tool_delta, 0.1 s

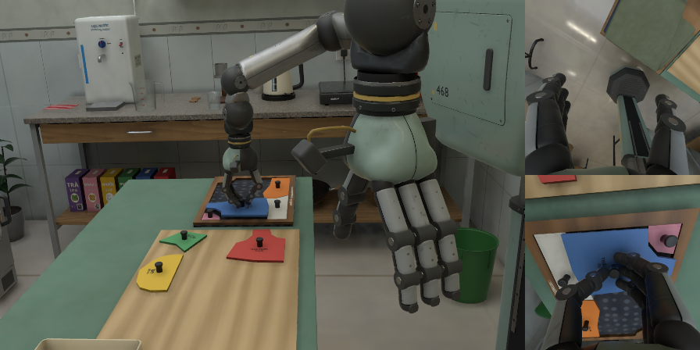R -75 523 1329, 0 100 0, -100 0 7, 13, tips 0 -14 144, 23 10 146, 0 17 147, -23 11 146. L 108 254 483, 0 100 0, -39 0 92, 126, tips 0 76 145, 23 -74 147, 0 -74 147, -23 -74 147. Base. Camera 570, -1 33 95, 100 4 0

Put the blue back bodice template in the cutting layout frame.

R500500500500500500487t500503499i500500500m500495498r500500500 L500500500 B500500500
